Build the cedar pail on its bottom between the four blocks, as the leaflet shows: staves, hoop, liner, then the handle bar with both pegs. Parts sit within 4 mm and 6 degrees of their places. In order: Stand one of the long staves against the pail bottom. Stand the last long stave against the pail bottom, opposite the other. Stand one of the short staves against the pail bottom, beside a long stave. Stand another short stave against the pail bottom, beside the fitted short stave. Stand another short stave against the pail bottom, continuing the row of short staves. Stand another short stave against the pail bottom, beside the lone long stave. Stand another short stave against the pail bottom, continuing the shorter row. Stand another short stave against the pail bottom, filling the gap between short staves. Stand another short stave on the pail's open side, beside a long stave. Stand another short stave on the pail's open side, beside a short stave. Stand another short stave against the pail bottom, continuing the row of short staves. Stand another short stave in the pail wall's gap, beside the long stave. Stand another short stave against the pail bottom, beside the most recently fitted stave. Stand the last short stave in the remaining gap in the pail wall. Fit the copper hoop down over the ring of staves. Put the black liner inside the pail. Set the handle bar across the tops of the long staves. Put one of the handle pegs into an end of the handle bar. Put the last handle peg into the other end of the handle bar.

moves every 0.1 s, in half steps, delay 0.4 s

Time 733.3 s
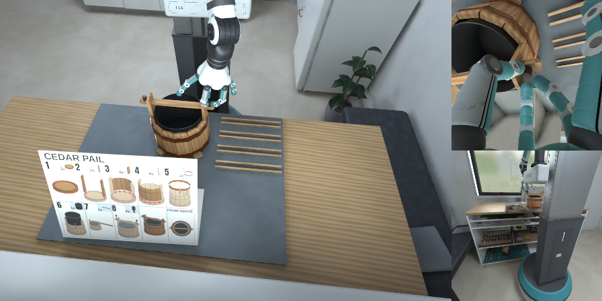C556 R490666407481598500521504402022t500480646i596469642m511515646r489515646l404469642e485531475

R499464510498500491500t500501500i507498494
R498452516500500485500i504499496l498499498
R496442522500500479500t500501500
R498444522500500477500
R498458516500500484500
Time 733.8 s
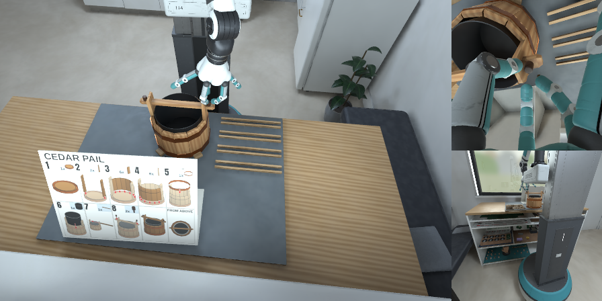C556 R490662407483599500521503402026t500477647i609464632m512516646r488517647l389464630e484529477

R500478508500500492500
R499492504501500496500
hold
R498498501
hold
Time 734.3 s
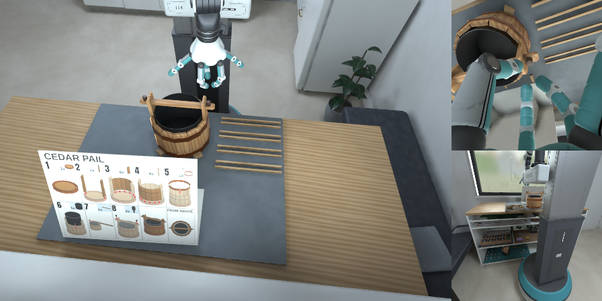C556 R490649412499600499522499402026t500479647i612463629m512516646r488517647l388463629e479522489

R500496506500502500500t500497500m502504501r498503500
R504492514500504500500t500493500m504506501r496506500
R509488521500506500500t500490500m506509500r494508500
R515484527500508500500t500489500m507509500r493510500
R521480535500512500500t500489500m507510500r493510500
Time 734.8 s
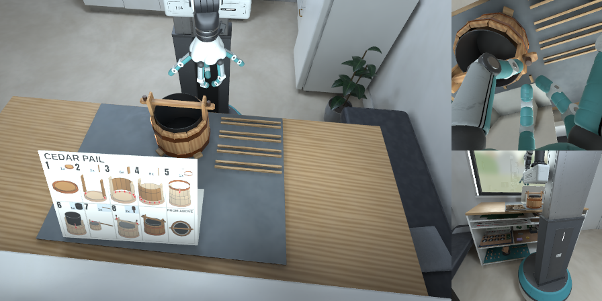C556 R490649412500600500521500402026t500479647i612463629m512516646r488517647l388463629e478522490

R525476542500514500500t500489500m507510500r493510500
R528474549500516500500t500489500m507510500r493510500
R530474550501516498500t500489500m507510500r493510500
R530474550501516498500t500489500m507510500r493510500
R528474549500516500500t500489500m507510500r493510500
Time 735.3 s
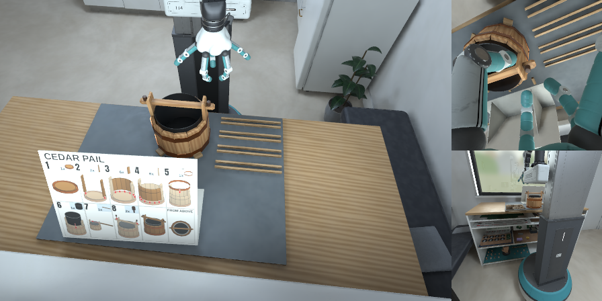C556 R495645419500600500513500401055t500464647i612463629m521529647r479529646l388463629e479520496

R527476545500516500500t500489500m507510500r493510500
R522478539502512499500t500489500m507510500r493510500
R517484530502510499500t500488500m507509500r493509500
R511488520500508500500t500488500m507509500r493509500
R504492514t500489500m507509500r493509500
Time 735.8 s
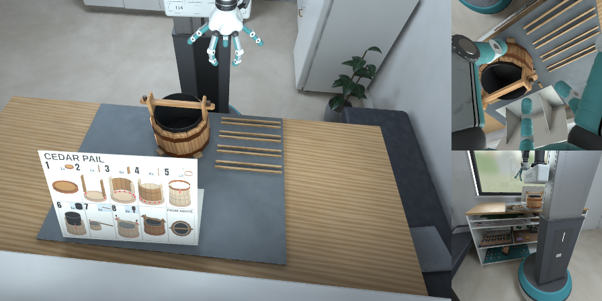C556 R503639431500600499499499400087t500448647i612463629m530542647r470541646l388463629e478516510

Rt500489500m507510500r493510500
Rt500489500m507510500r493510500
Rt500488500m507510500r493510500
Rt500488499m507509499r493509499
Rt500491500m506508500r494508500
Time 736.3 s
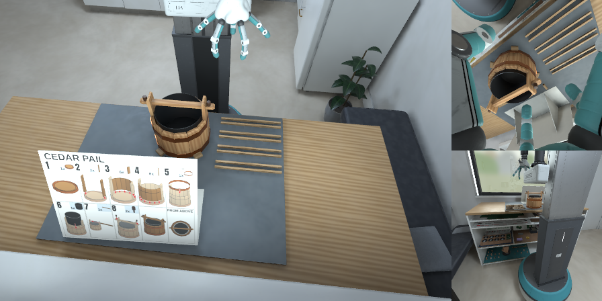C556 R507635438499600500490499400125t500429647i612463629m541557647r459557647l388463629e476515517

Rm504505500
Rt500498500
hold
hold
hold
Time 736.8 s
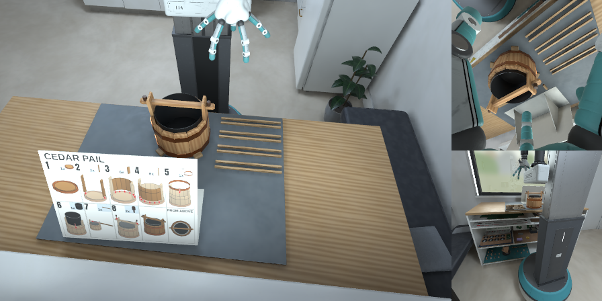C556 R507635438499600500490500400158t500411647i612463629m552572647r448572646l388463629e476515516

hold
hold
hold
hold
hold
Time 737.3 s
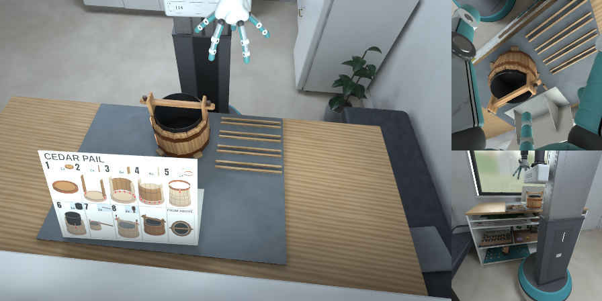C556 R507635438499600500490500400158t500410647i612463629m553573647r447573647l388463629e476515516

hold
hold
hold
hold
hold
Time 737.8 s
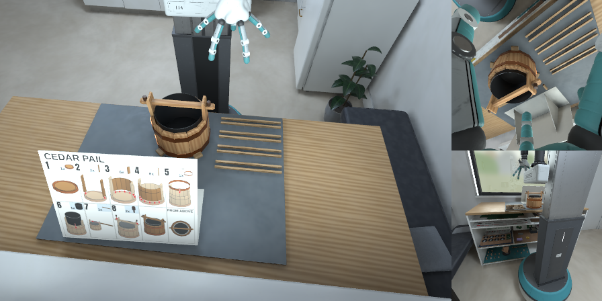C556 R507635438499600500490500400158t500410647i612463629m553573647r447573647l388463629e476515516

done
